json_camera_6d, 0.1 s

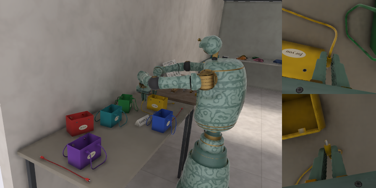R 118 1 1905, -14 97 18, -87 -21 45, 11. L 25 45 1759, 4 88 47, -87 -20 46, 11. Base. Camera 688, 6 -95 -31
{"right": {"position": [0.118, 0.001, 1.905], "rotation": [-0.473, 0.092, -0.876, -0.870, -0.206, 0.448], "gripper": 0.011}, "left": {"position": [0.025, 0.045, 1.759], "rotation": [-0.500, 0.430, -0.752, -0.865, -0.204, 0.458], "gripper": 0.011}, "base": [0.000, 0.000, 0.000]}

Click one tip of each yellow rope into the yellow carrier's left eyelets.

{"right": {"position": [0.118, 0.001, 1.905], "rotation": [-0.473, 0.092, -0.876, -0.870, -0.206, 0.448], "gripper": 0.000}, "left": {"position": [0.025, 0.044, 1.759], "rotation": [-0.500, 0.430, -0.752, -0.865, -0.204, 0.458], "gripper": 0.000}, "base": [0.000, 0.000, 0.000]}
